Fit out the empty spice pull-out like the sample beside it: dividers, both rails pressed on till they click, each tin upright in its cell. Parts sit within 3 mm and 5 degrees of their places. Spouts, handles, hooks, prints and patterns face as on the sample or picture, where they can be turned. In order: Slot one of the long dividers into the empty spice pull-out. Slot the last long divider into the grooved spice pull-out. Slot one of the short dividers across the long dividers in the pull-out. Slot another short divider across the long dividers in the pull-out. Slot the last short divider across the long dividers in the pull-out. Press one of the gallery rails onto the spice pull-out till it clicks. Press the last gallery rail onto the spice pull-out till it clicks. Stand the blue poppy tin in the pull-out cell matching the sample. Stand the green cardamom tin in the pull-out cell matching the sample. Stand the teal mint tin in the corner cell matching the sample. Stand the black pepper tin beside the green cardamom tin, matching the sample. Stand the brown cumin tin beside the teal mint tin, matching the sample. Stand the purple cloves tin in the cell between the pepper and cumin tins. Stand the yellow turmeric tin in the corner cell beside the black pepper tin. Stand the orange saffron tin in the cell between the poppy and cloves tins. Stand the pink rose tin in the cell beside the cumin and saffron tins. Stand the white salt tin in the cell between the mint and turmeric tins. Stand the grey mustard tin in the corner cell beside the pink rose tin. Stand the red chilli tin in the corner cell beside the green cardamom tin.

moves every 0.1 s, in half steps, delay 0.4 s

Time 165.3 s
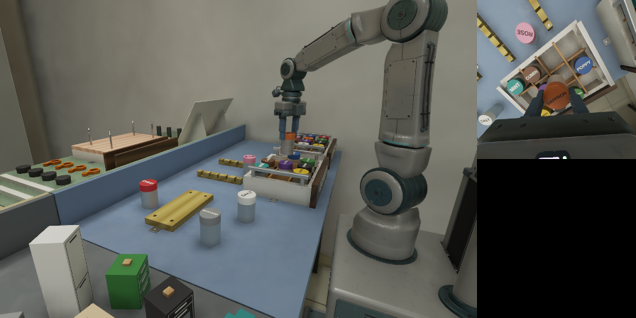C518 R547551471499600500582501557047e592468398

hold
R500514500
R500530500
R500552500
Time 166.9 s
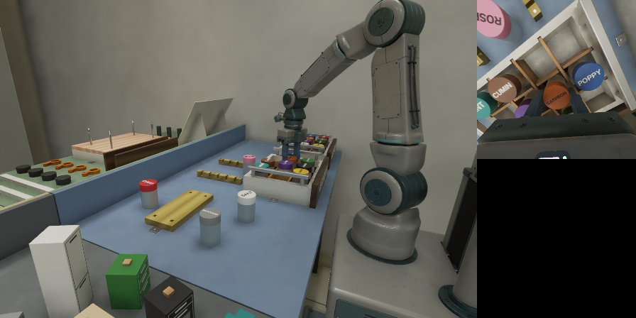C518 R550575473499600501582500557047e588470407

hold
hold
hold
hold
hold
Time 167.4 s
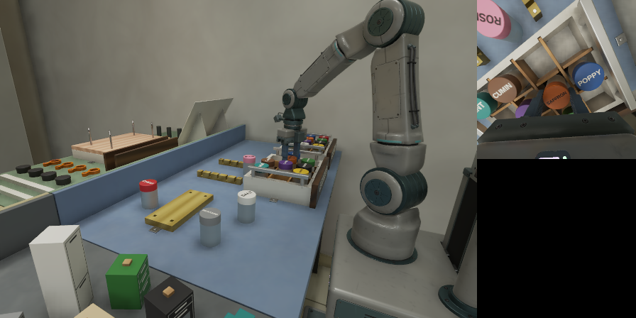C518 R550575473500600501582500557047e588470407

hold
R500484500
R500468500
R498448501500498500500
R492440501500494500500
R470450510500484500500
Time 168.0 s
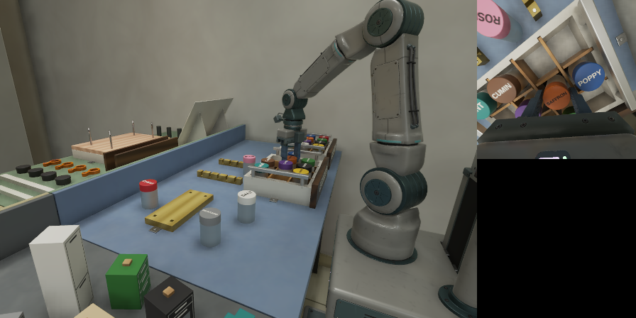C518 R550575473500600501582499557053e588470408

R445468520498474501507
R429486528498466501500
R423494529500464500510
R421498529500464500500e468516554
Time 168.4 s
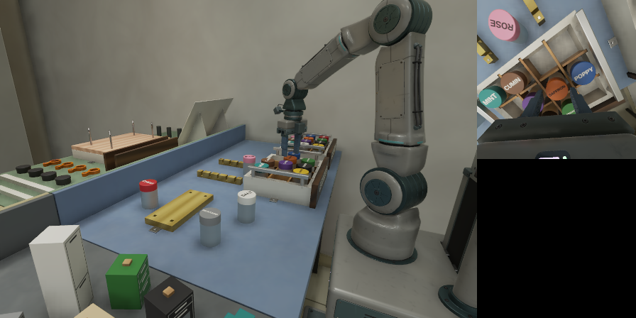C518 R549565473500600501581500559053e590469404

R419500530501464502500e468518556
R421502529501466502500
R422506527500466500500
R434516524500470500500
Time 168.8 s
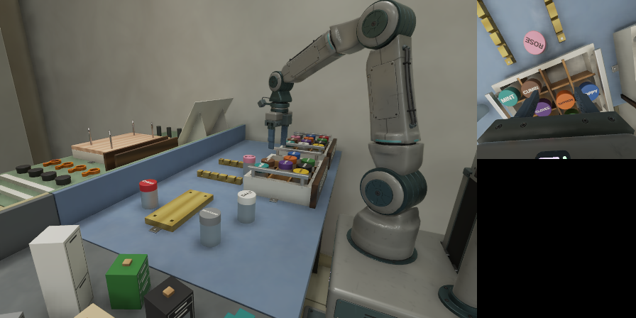C518 R536561479500600500565500576070e584471411

R452524519501478502500
R474524510501488502500
R490520502
R500512500
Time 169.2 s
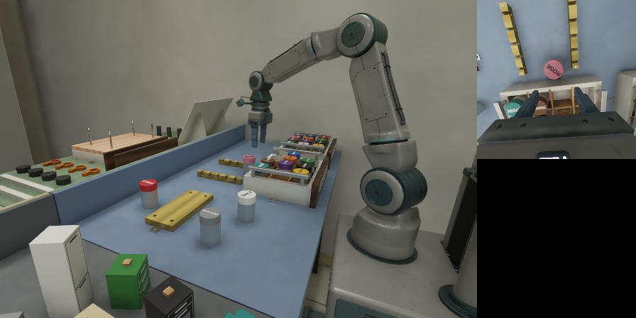C518 R519561485500600500543500590070e576476423

hold
hold
hold
R499510498
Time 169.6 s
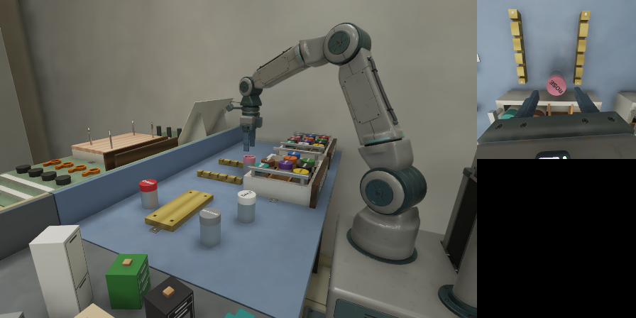C518 R512566487500600500533500594070e572479428

R502526499
R502544499
R500554500
R500546500
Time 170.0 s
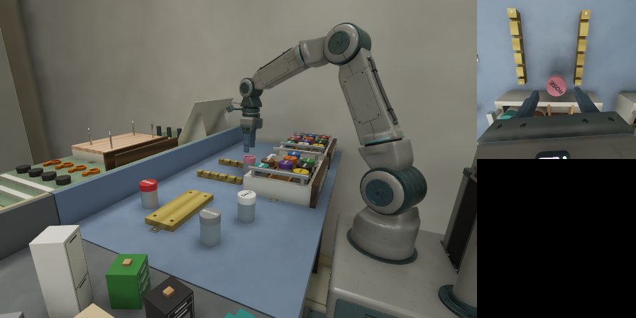C518 R512567487499600500533500594070e572479428

R500530500
R502514499
R500504500
hold
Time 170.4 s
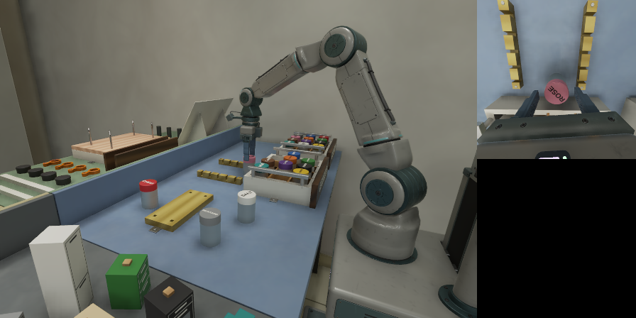C518 R512577487500600500533500594070e570480430

R500498500500500500460
R500500500500500500460
R500500500500500500460
R500500500500500500490
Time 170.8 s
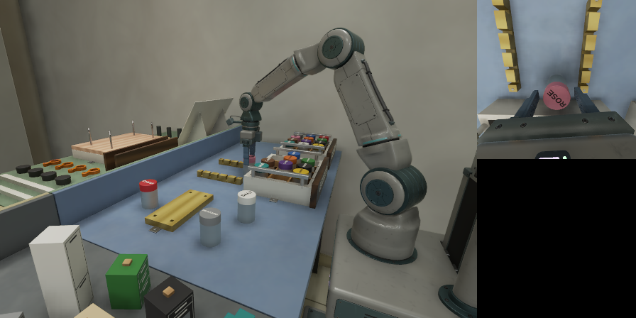C518 R512579487499600500533500594070e569481431

R500500500500500500490
R500500500500500500490
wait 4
R500486500500502500500
R500472500500506500500
R502468499500516500500
R502472499500528500500
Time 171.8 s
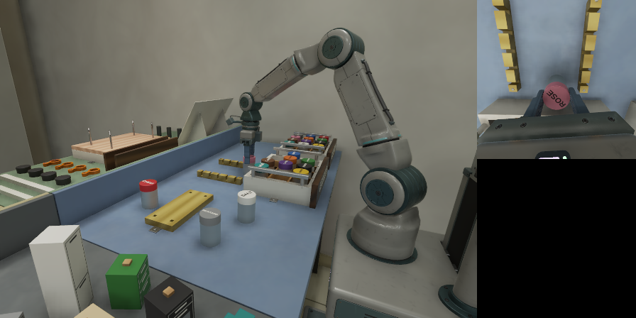C518 R512579487499600500533500594047e569481431

R501474502500536500500
R500476500500536500500
R502478499500536500500
R502478499500536500500
